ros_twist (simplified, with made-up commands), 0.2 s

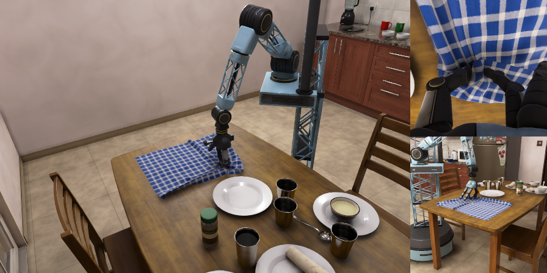R 329 505 24, 0 -1 -100, 55 -84 1, 24, tips 0 -26 176, 30 123 158, 0 21 178, -30 124 157. Camera 0 1835 968, 26 -83 -50, -96 -27 -5

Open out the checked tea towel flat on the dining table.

twist: {linear: {x: 0.005, y: -0.009, z: 0.004}, angular: {x: 0.00, y: 0.00, z: 0.00}}
gripper: {position: 0.016}
thumb: {thumb_x: 0.000, thumb_y: 0.012, thumb_z: 0.000}
index: {index_x: 0.000, index_y: 0.000, index_z: 0.000}
middle: {middle_x: 0.000, middle_y: -0.012, middle_z: 0.000}
ring: {ring_x: 0.000, ring_y: 0.000, ring_z: 0.000}
